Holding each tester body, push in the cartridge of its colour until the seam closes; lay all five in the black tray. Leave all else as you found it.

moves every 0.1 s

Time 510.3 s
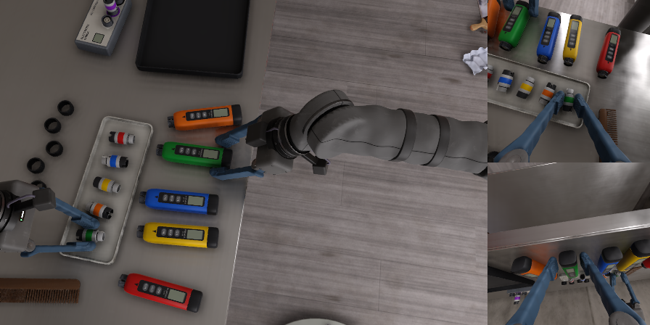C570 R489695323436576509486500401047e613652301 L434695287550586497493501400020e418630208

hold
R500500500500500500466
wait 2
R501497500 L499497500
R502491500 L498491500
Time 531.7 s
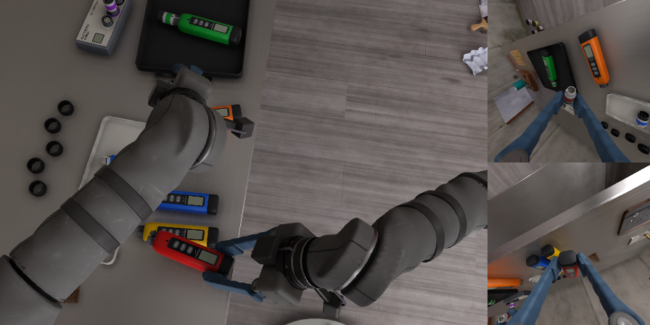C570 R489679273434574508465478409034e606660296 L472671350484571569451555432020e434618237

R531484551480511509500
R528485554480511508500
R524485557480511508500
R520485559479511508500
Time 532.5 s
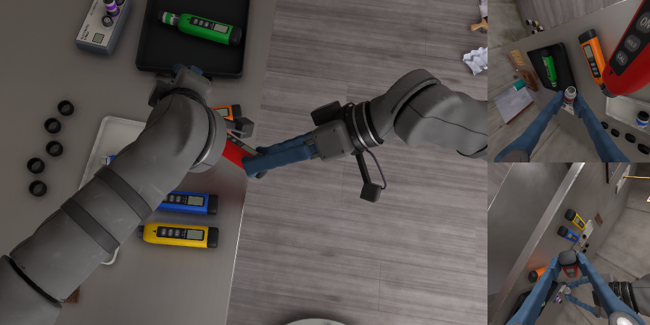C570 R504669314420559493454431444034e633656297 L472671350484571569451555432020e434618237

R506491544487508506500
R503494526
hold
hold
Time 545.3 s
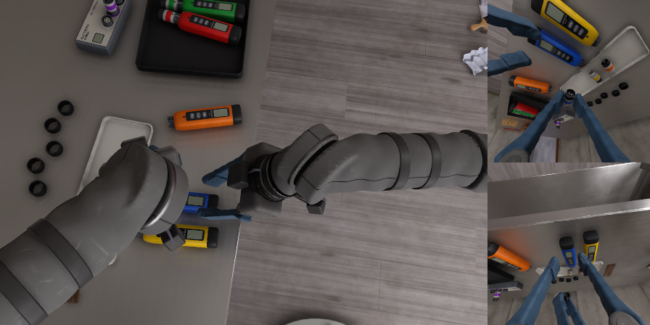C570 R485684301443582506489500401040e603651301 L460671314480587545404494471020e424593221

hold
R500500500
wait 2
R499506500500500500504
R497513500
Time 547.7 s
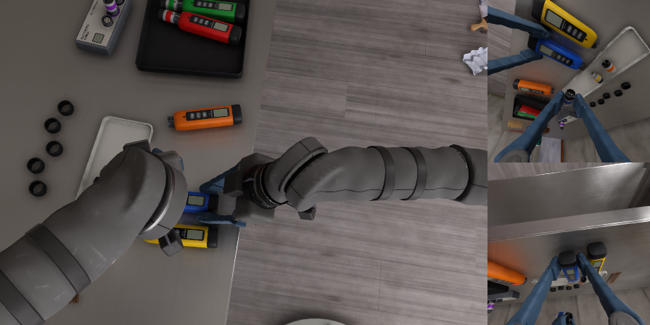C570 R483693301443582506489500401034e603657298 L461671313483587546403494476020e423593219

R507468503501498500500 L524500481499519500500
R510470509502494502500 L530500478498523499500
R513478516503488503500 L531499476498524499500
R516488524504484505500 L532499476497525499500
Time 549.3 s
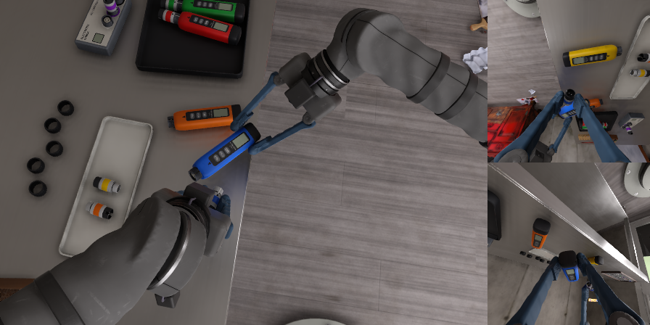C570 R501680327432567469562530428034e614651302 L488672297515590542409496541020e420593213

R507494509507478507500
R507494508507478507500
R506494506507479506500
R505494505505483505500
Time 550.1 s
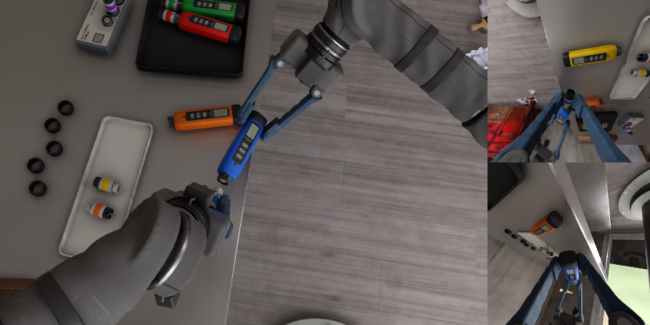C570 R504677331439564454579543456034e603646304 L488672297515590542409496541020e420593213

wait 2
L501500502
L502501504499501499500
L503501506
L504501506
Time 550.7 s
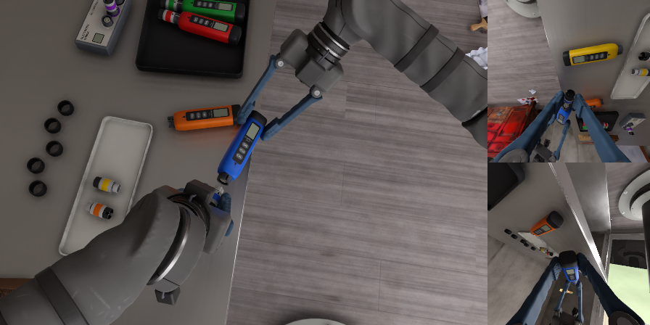C570 R504677331439564454579543456034e603646304 L488672298516590541409497542020e420593214

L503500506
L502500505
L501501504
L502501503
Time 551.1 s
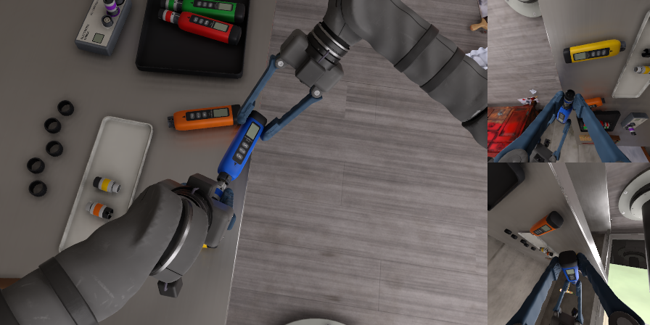C570 R504677331439564454579543456034e603646304 L489672300516590541409497542020e421593216

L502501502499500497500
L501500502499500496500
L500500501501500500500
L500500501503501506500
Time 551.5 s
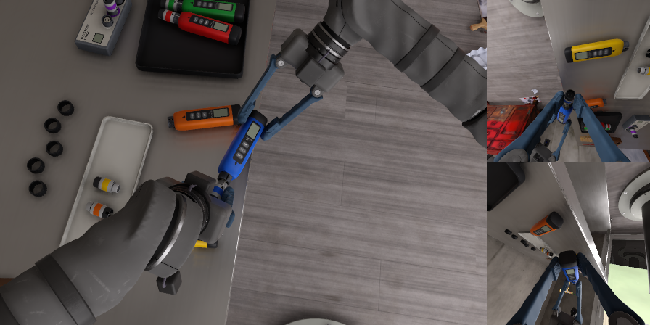C570 R504677331439564454579543456034e604646304 L489672300519590540409500542020e421594216

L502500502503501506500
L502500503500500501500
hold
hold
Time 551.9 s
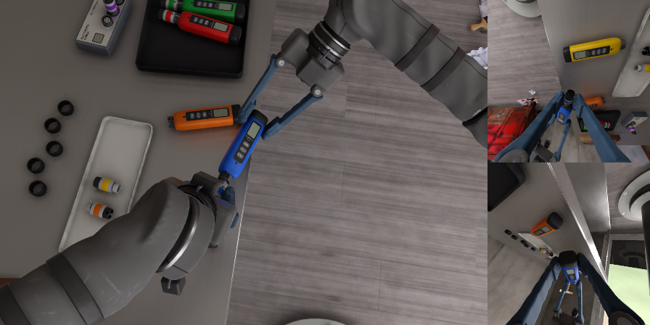C570 R504677331439565454579543456034e604646304 L490672300515590541410496543020e422593217

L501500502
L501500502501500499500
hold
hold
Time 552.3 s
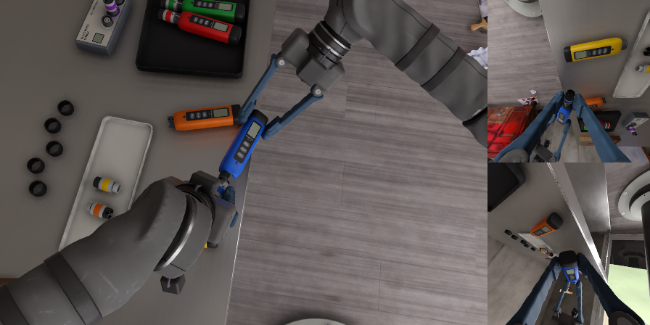C570 R504677331439565454579543456034e604646304 L490672301516590541409497542020e422593217

hold
L500499500
L498499498
L498498495505500498500
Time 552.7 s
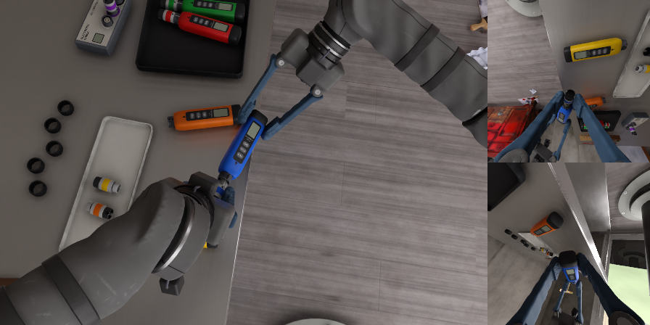C570 R504677331439564454579543456034e603646304 L490672300516590541409497542020e421593216

L497498494508500495500
L498499495511501494500
L499499498510501493500
L501500502508501495500
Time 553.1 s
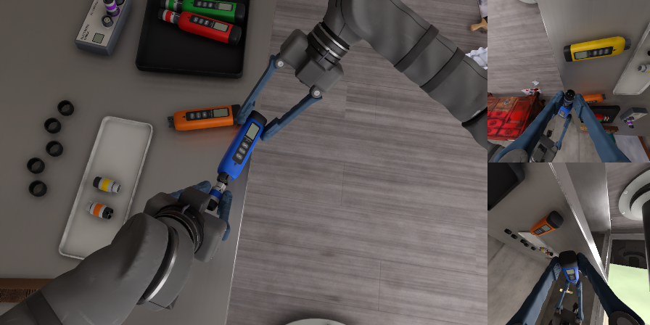C570 R504677331439564454579544456034e603646304 L489672299522583551410498543020e417598209

L502500503
L502500504
L502500504
L501500503498499498500
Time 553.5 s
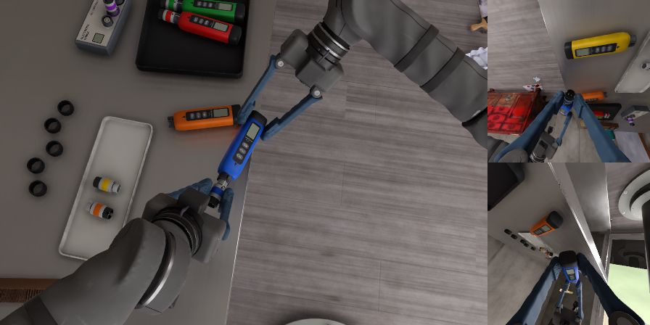C570 R504677331439564454579543456034e603646304 L490672300524581553410499543020e416600208

L501500502498499497500
L501501501500500501500
L501501501503501506500
L501501501502501505500
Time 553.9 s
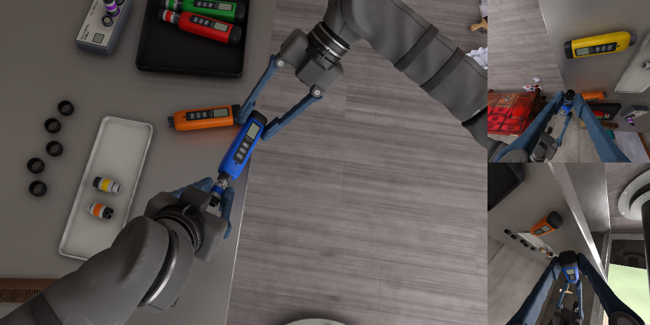C570 R504677331439565454579543457034e603646304 L490672300522582554410496543020e417599209

L501500502500500500500
L501500502
hold
hold
hold
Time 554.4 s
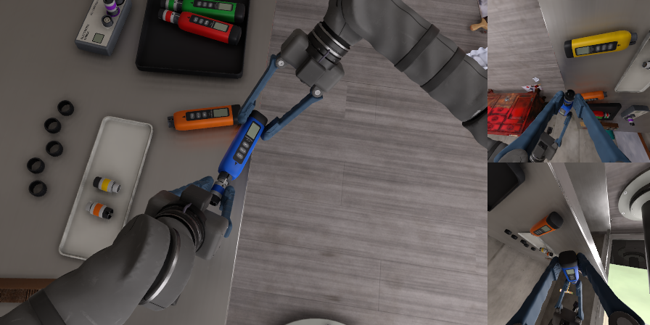C570 R504677331439564454579543456034e604646304 L490672301523582553410498543020e417599209

R498499498 L501499502
R497498497499499501500 L502499504501501499500
R496498496 L503498506
R495497495 L504498507502501499500
R494496493499499502500 L504497508502501500500
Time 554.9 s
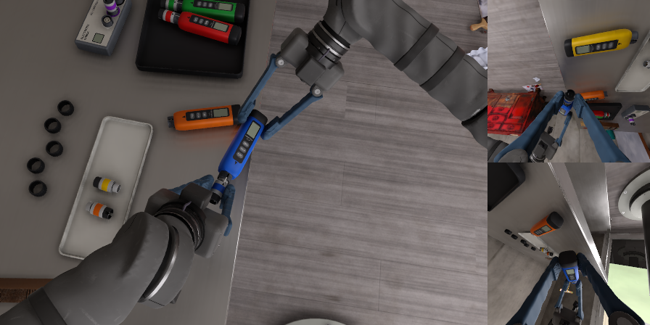C570 R504677331439564454579543456034e603645304 L490672301524582553410498543020e417599209

R493496492 L504497508
R493497491 L504497508
R493498491498499502500 L504498507502501499500
hold
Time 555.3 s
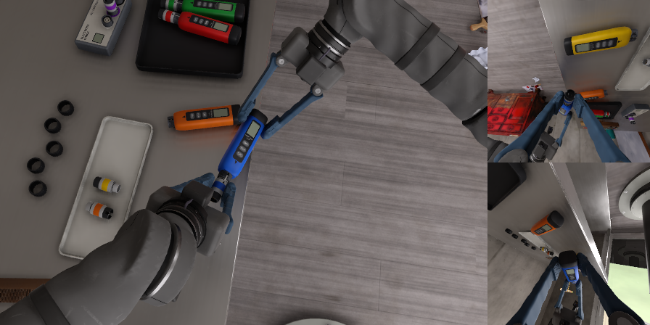C570 R504677331439564453579543456034e603645304 L490671302523582553410497543020e417599210

hold
R496500495500499501500 L502502504
R497501497500500500500 L502503502501500499500
R499503499501500500500 L501505500500499499500
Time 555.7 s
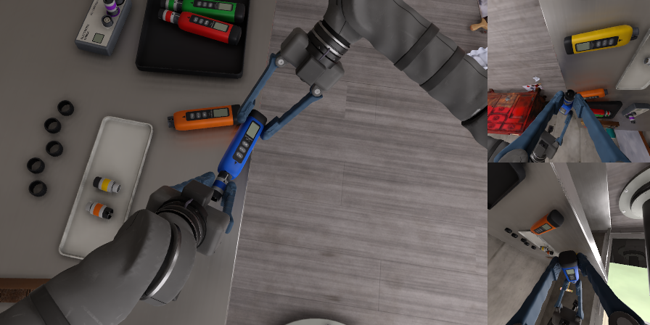C570 R504676331439563453579544456034e603645304 L491671302523581553410497543020e417599210

R501504501501500499500 L500505499498499500500
L500504499
hold
hold
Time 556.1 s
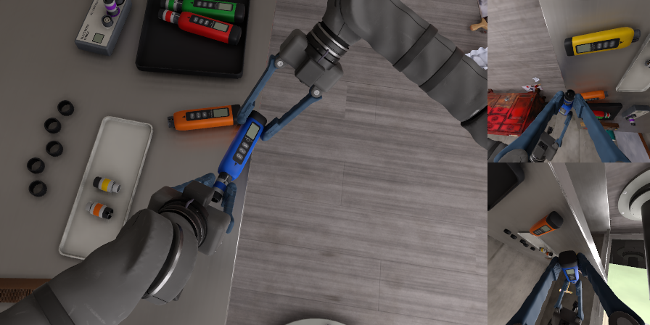C570 R504678331439564453579543457034e603646304 L491672302523582553410498543020e418599211

hold
L499500499499500500514
hold
hold
L500500499
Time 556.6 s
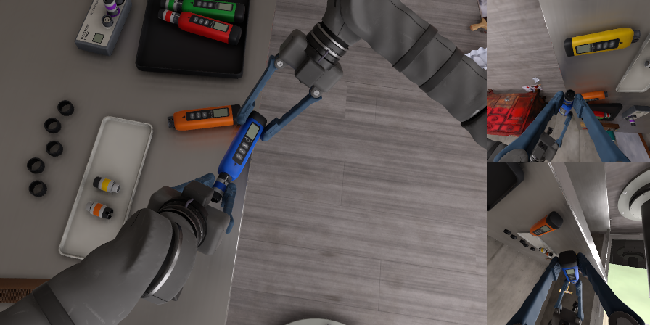C570 R504678331439565454579543457034e603646304 L490672302523582552410498543027e418599211

R501499501
hold
R501500501 L500499499
R502501504 L499495497
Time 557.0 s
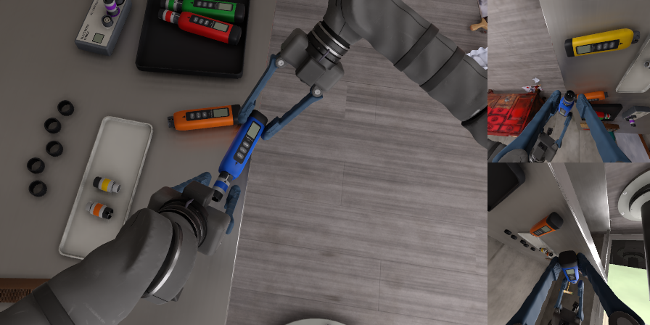C570 R504678331439565454579543457034e603646304 L491672302523582552410498543034e418599211

R503501508499502500500 L497489495500499500500
R502502514498506499500 L493485493500496500500
R500502519497511498500 L488485492500492499500
R497503522496516496500 L482492494500486499500
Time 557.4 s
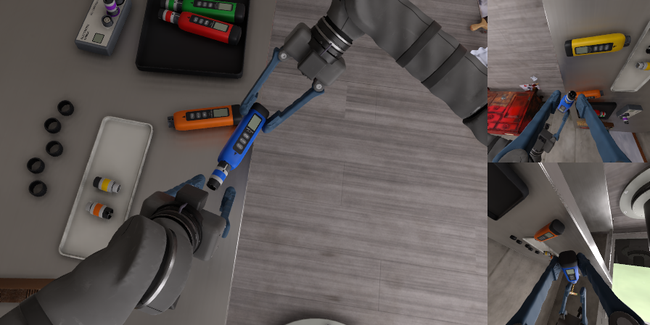C570 R505678335437564456577542452034e603645304 L489668300521582553408499539034e417597208

R494503523495520495500 L478500498499481499500
R492503524494522495500 L476507500499478499500
R492503524494523495500 L474510500498476500500
R492503524494523495500 L473510500499476500500
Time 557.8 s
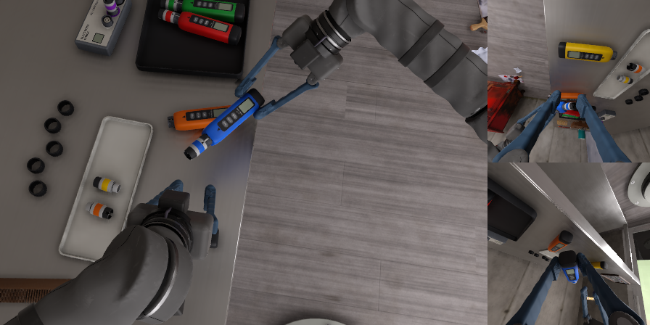C570 R502680344432566469563532429034e604645304 L480669299507583556401500513034e416598206

R492503523494524495500 L474510500498476500500
R492503524493524495500 L474510500499476499500
R492503523493524495500 L474510500499476499500
R492503524494523495500 L474510500499476500500
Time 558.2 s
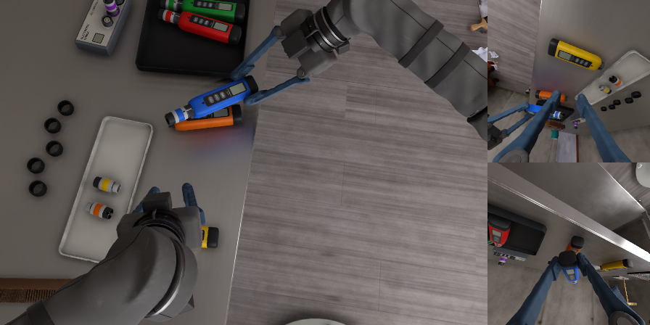C570 R499681352429569483543522412034e604644304 L471673299493583555401501485034e416599207

R492503523494523495500 L474510500498476500500e505497511
R492503523494523495500 L475509500498476500500
R493503523494523495500 L474509499499476499500
R493503523494523494500 L474510499499476500500
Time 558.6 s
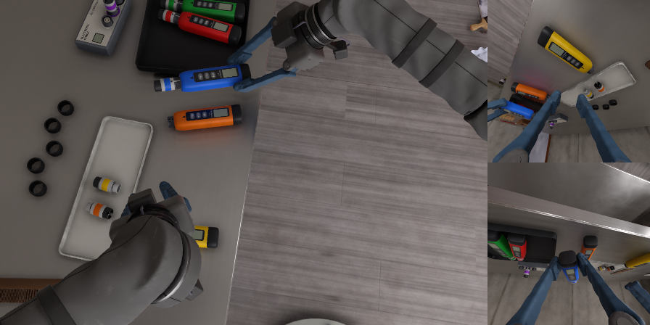C570 R497682360431572497519513403034e603642305 L462676299479584549409502458034e418599211

R493503524494523494500 L474510499499476500500
R493503523494524494500 L474510499499476500500
R493503524494524495500 L475510499499476499500
R493503523494524495500 L475510498498476499500
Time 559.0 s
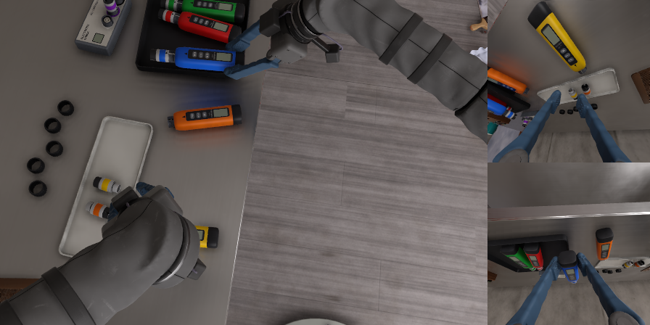C570 R494683368437577509492505400034e598638305 L453680299467585540424502434034e419600214

R493503523494523495500 L475510499498476499500
R494503520495520495500 L475510498498476500500
R495502516496517496500 L475510498499476500500
R497501510 L475510498499476500500
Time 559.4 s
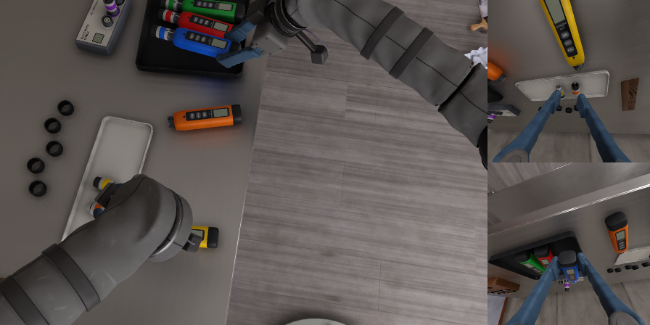C570 R492684374445581518469500405034e589634305 L445683298458586528446501416034e421601218

R499500505499505499500 L476509499499477500500
L480507499499481500500
L486505499499486500500
L492503499
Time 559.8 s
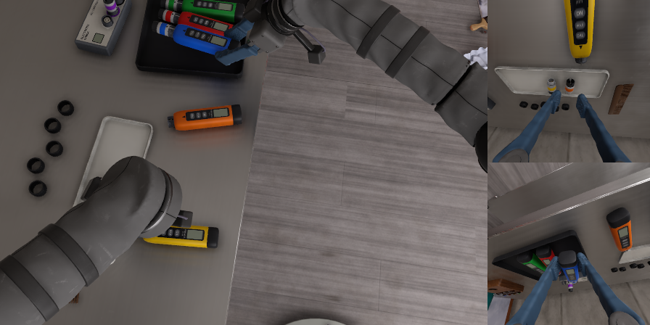C570 R492684375446582519467500406034e588633305 L438685298453587517465500406034e423602222

L496502499500496500500
hold
L500500500
hold
hold
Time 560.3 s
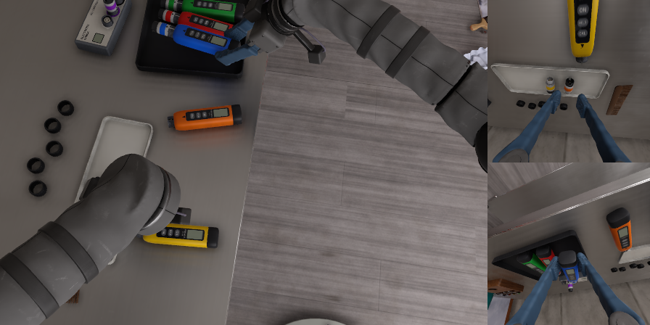C570 R492684375446582519467500405034e588633305 L438686298453587516467500406034e423603222

R499505501 L500504501500501500497
R498511502 L499510503
R497520504 L497520503
R498525507501500500500 L496526503500501500500
